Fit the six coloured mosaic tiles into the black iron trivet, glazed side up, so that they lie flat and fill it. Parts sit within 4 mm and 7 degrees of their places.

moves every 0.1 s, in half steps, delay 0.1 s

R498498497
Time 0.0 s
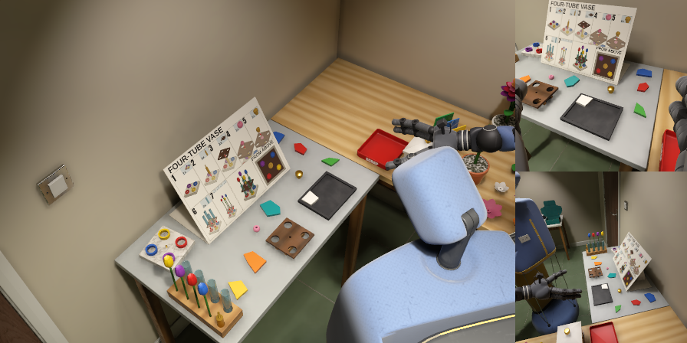C548 R586795536408530526529504596152t500408677i515590678m485590678e729831453

hold
R499496498
R499496498
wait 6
R498494497
R498484497e502488493
R499470498e502472493
R499456498e502460493
R498448497e503454498
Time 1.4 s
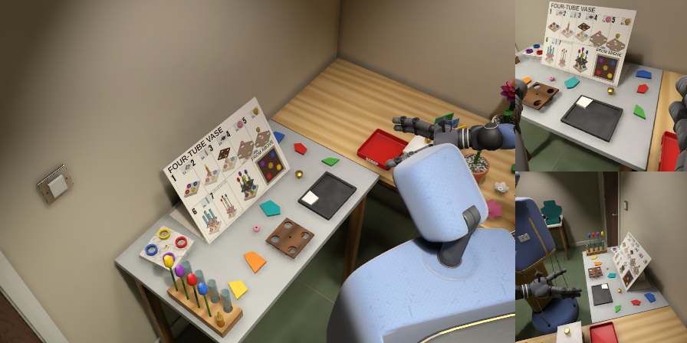C548 R586790536408530526529504596152t500408677i515590678m485590678e729826453

R498442497e504450502
R499448498e503454500
R499456498e501460494
R498456497e502460493
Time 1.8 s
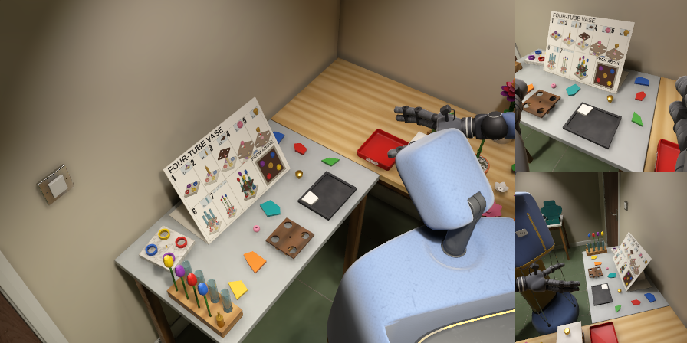C548 R586780536408530526529504596152t500408677i515590678m485590678e729816454

R498456497e502460493
R498456497e502460493
R498456497e502460493
R498458497e502460493
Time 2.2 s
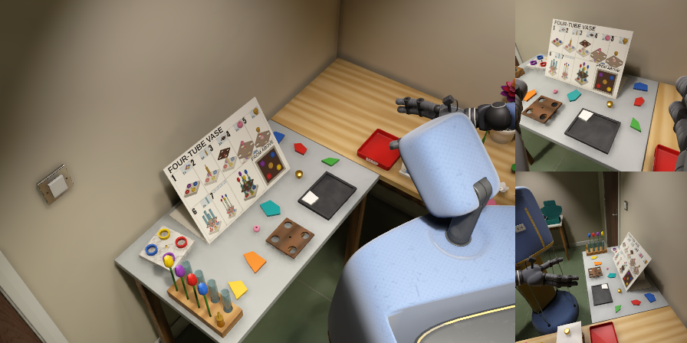C548 R586771536408530526529504596152t500408677i515590678m485590678e729807454

R498458497e502460493
R499458498e502460493
R499458498e502460493
R498458497e501462492
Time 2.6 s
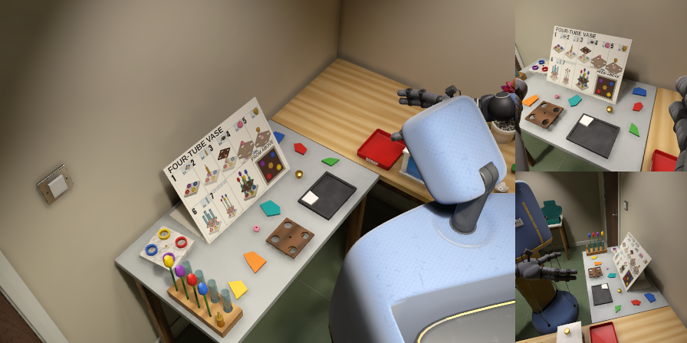C548 R586763536408530526529504596152t500408677i515590678m485590678e729799454

R498464497e500464487
R498478497e500474487
hold
hold
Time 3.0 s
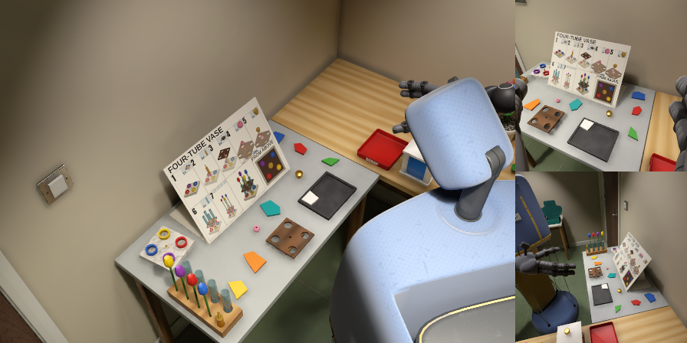C548 R586757536408530526528504596152t500408677i515590678m485590678e729793452

hold
hold
hold
B501499503
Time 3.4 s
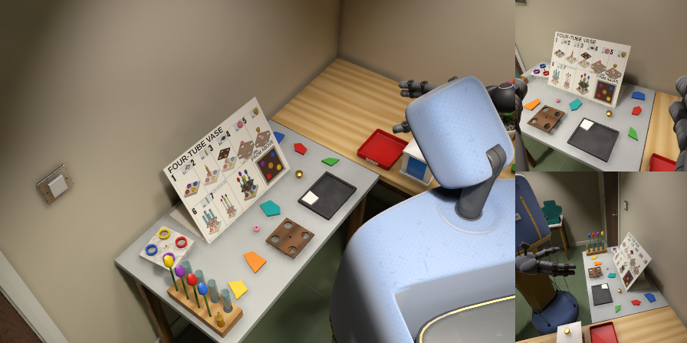C548 R586757536408530526528504596152t500408677i515590678m485590678e729793453

B503497513
B508493530
B512488547
B516485559
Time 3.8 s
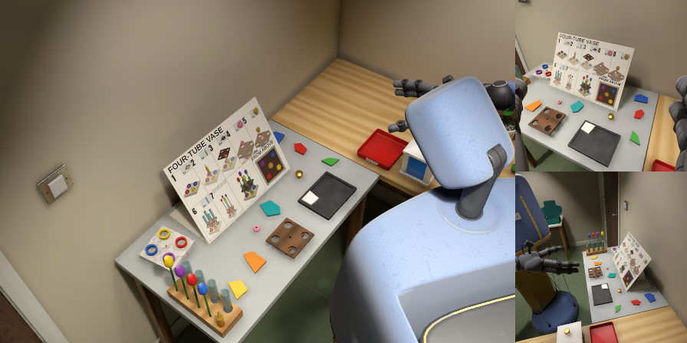C548 R578757538407530521523504597152t500408677i515590678m485590678e724793468

R498498501 B518484566
B519484568
B517484564
B514487554
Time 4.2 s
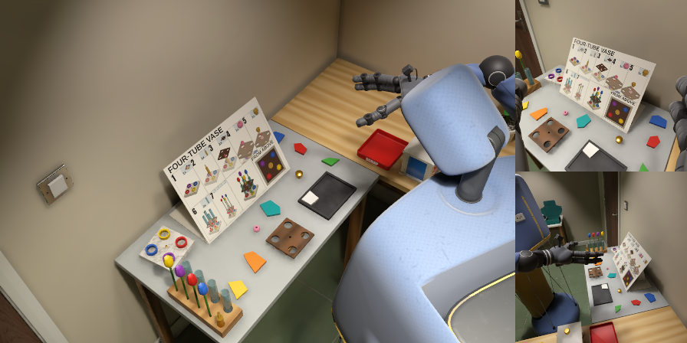C548 R551757546405530503504505600152t500408677i515590678m485590678e708793504

B510490539
B506495522
hold
hold
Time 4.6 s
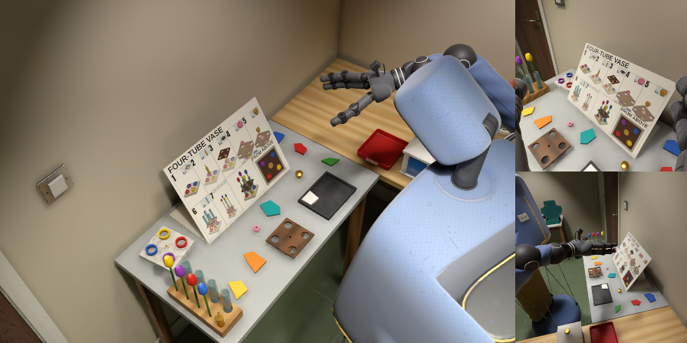C548 R537757547405530493494504600152t500408677i515590678m485590678e700793517

hold
hold
R497502500t500501500i500499500m500499500
R489516496505500496500t500509500i500491500m500491500
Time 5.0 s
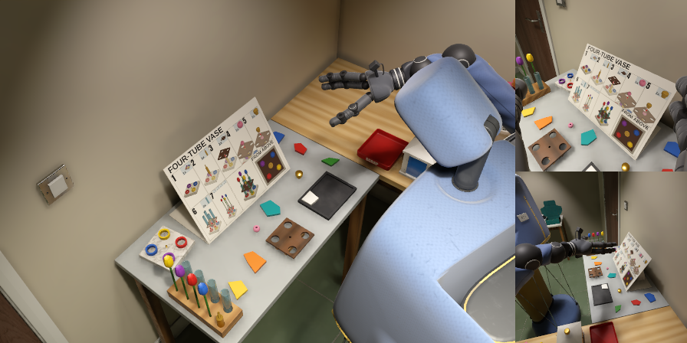C548 R537757547405530493494504600152t500408677i515590678m485590678e699793517

R480532490511498492500t500512500i500488500m500488500
R473540488527492482500t500511500i500489500m500489500e480484533
R472542486543488470500t500509499i500490499m500490499e459474559
R476534488547484467500t500507500i500489500m500489500e452462572
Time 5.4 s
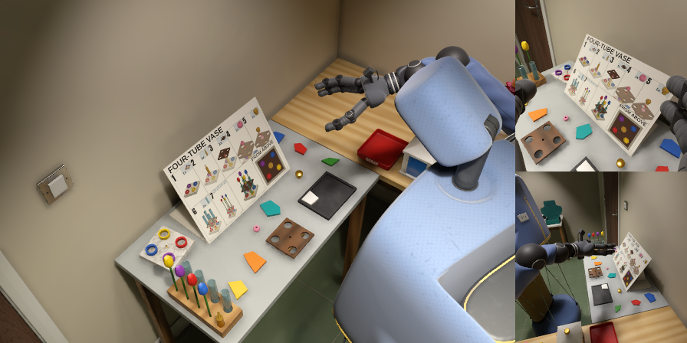C548 R533764545408539495491492599134t500421677i515578679m485578679e694791523

R480524490546482468500t500506500i500489500m500489500
R484518492543482470500t500506500i500489500m500489500
R486516491541480469500t500507500i500489500m500489500
R484516489541476469500t500507500i500489500m500489500
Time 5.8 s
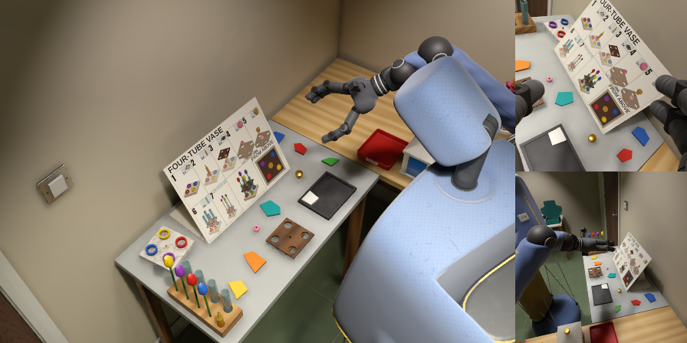C548 R529771544419559500474464590113t500429677i515564678m485564678e683782538

R483514490538474471500t500508500i500489500m500489500
R486512491532476473500t500508500i500488500m500488500e453438558
R487508492526480478500t500509499i500488497m500488497e475416554
R491508494524482479500t500509500i500488492m500488492e487408550
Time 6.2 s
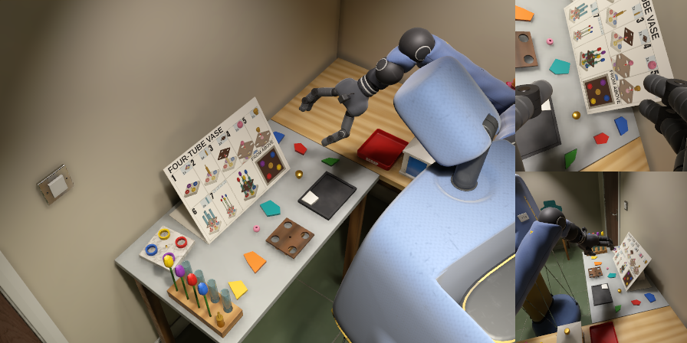C548 R527775543432573505452450572090t500438677i515551678m485551678e672769551

R491508492523480480500t500509500i500489487m500489487e485412544
R490508493522480479500t500509500i500495492m500495492e480412543
R488508494520480480500t500511494i500497494m500497494e476412538
R487508492517480480500t500512490e472414536
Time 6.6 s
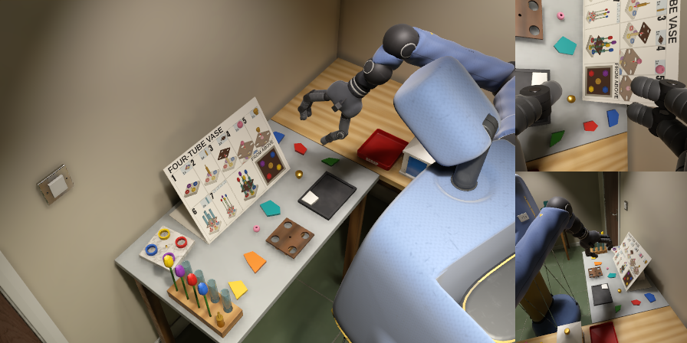C548 R525778543442581509435447555067t500449677i515539667m485539667e666751561

R488508491517478480500t500510491e470414533
R490508493519478478500t500505502i500496498m500496498e466414531
R490508493519476478500t500499502i500500499m500500499e461412527
R487508492519476478500t500501496e454412525
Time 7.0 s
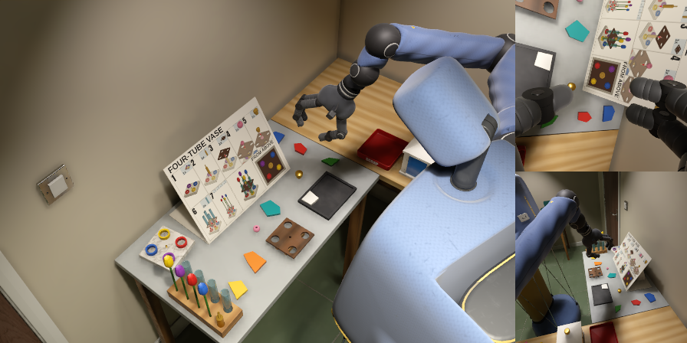C548 R523781542453587512421452537054t500460670i515536664m485536664e657732568

R486510491517474477500t500504495i500498500m500498500e450414523
R486512491517472477500t500501494i500501500m500501500e440410517
R483516490521462472500t500500497e426406518
R477522490525450466500e408400514
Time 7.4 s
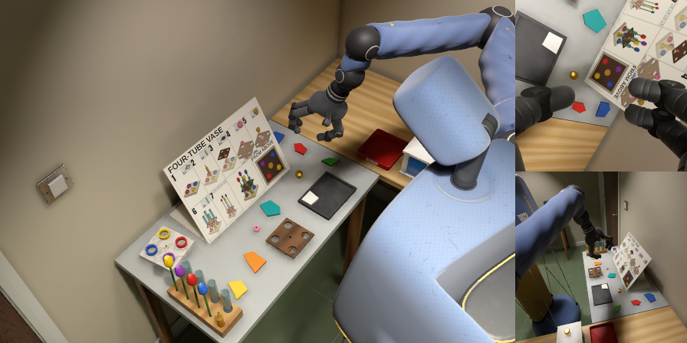C548 R521784541465592515408463514051t500462665i515536664m485536664e643713572

R474526489525442466500e404390505
R473526488521438469500e415378497
R476528488519432476500e432374486
R476532488516428481500e448398484
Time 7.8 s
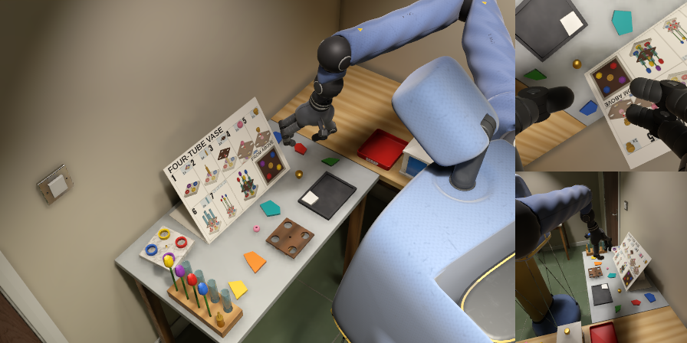C548 R516791540479596519406486469053t500461664i515537664m485537664e623687572

R477532490515426484500e464452492
R477534490515426486500e472500499
R477538490513426488500e477520503
R477536490515426486500e478520504
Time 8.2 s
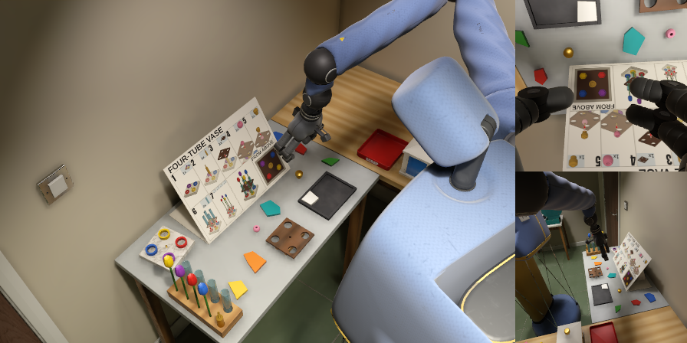C548 R511798538480596519435502424053t500461664i515537664m485537664e615682571

R476536488515424486500e474518502
R476536488515424486500
R476536488515424486500
R479538488515426486500
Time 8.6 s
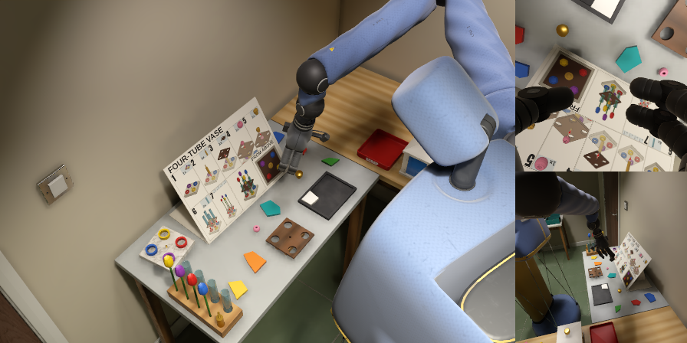C548 R506806537480596518485515402053t500461664i515537664m485537664e608685571

R480536490515426486500e476516501
R480536490511424484500e476524501
R481538492510424483500e480534503
R481540492507424482500e476528501
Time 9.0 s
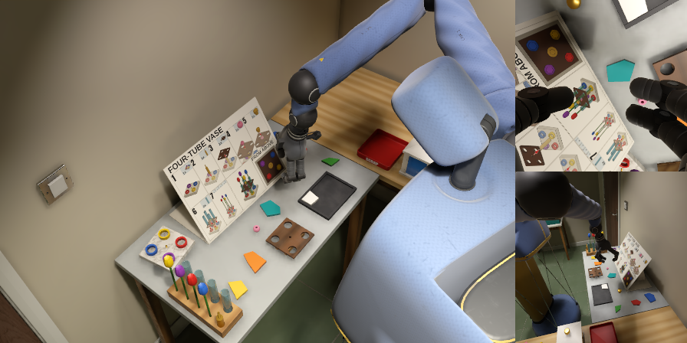C548 R502815535481597516540522411053t500461664i515537664m485537664e602690571

R482538493506424481500
R482538493504426482500
R484540492502426483500
R485540494501424484500
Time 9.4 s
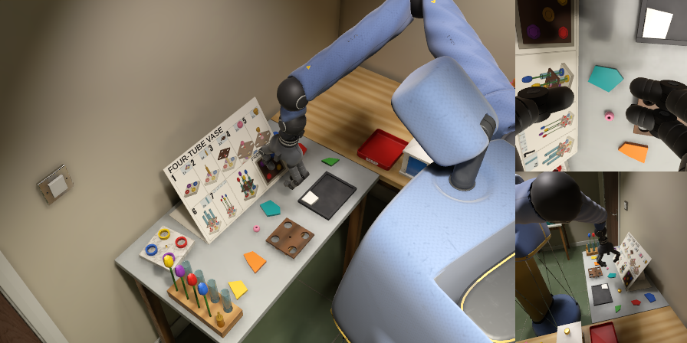C548 R498824534487599510583517446053t500461664i515537664m485537664e593692570

R484538495501424484500e456506491
R486540495499424486500e454504489
R486540495498426487500e457508490
R488544494496430488500e457518490
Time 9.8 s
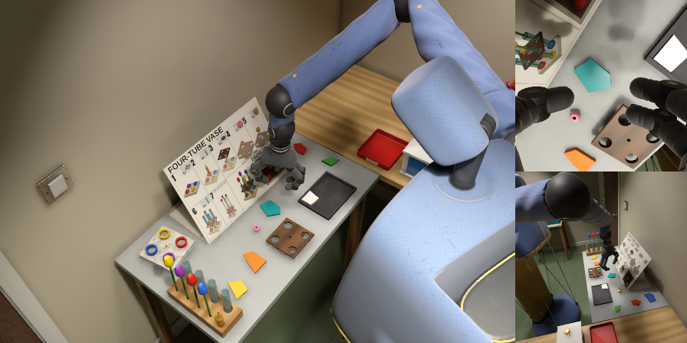C548 R495833533494600505600506498053t500461664i515537664m485537664e584693568

R488548494496442491500e457524490
R489552496495454494500e463526491
R492544496498470497500
R496532498499486498500
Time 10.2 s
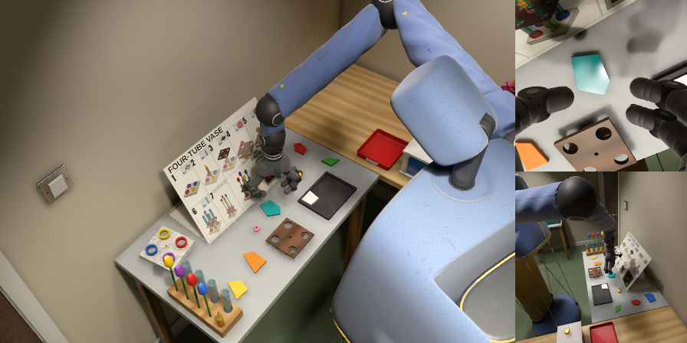C548 R493844533500600500593500537053t500461664i515537664m485537664e576698566

R498516497
hold
hold
hold
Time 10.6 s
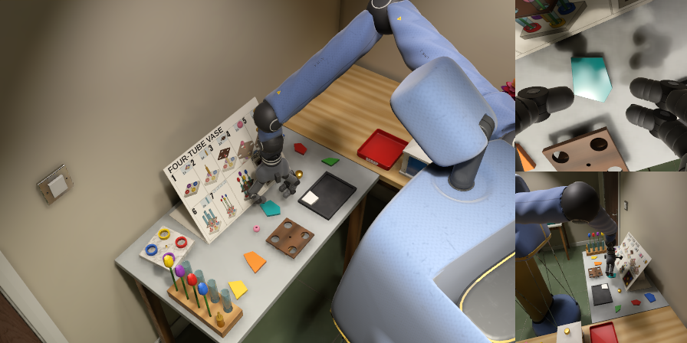C548 R493847533500600499592500540053t500461664i515537664m485537664e575699566

hold
hold
R498496494
hold
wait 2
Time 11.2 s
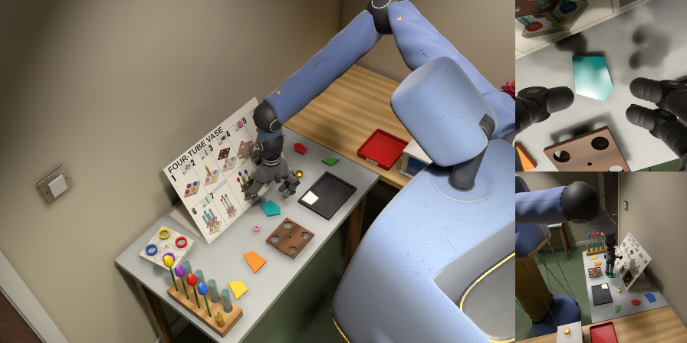C548 R493847532500600500592500540053t500461664i515537664m485537664e575699566

R496508491500498500500
R492520486
R492532483502498499500
R492536486
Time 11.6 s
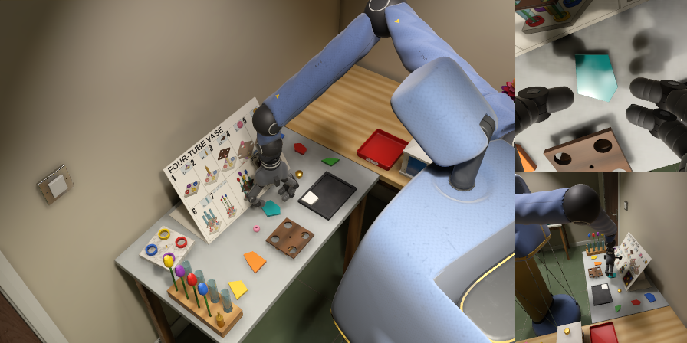C548 R491851530500600500591500541053t500461664i515537664m485537664e572702565

R494536489
R497532492
R499524496
R500518497
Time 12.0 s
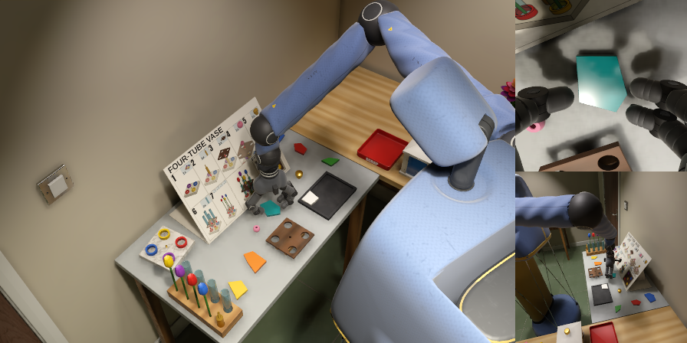C548 R491858529501600500591499541053t500461664i515537664m485537664e569708564

R500512497
R499510498
R499506498
R500504497
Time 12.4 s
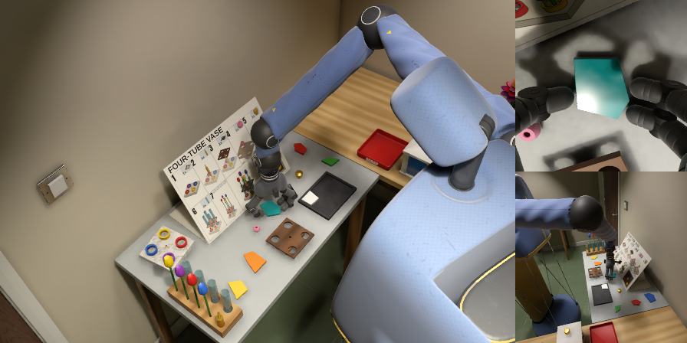C548 R491861529500600500591500541053t500462663i515537664m485537664e569710564

hold
R500502497500500500500t500499501
hold
Rt500498501
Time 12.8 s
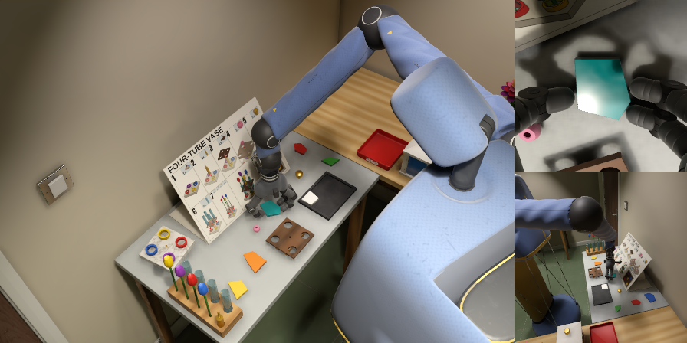C548 R491861529500600500591501541053t500462663i515537664m485537664e570710564

Ri500501501m500501501
R502498499
R502494499t500498502
R500494497
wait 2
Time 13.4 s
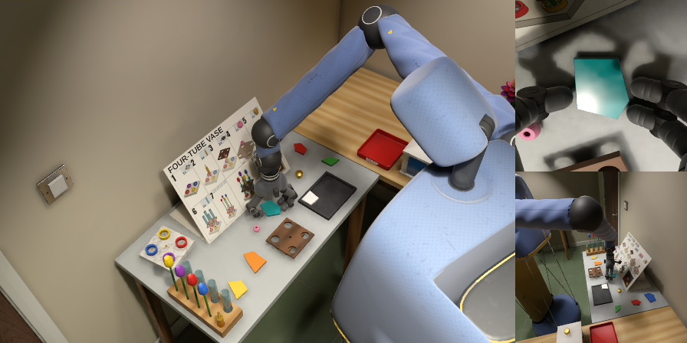C548 R491860529500600500591500541055t500460664i515538665m485538665e570710564

R499496498
hold
Rt500501500
Rt500506494i500495495m500495495
hold
Ri500495496m500495496
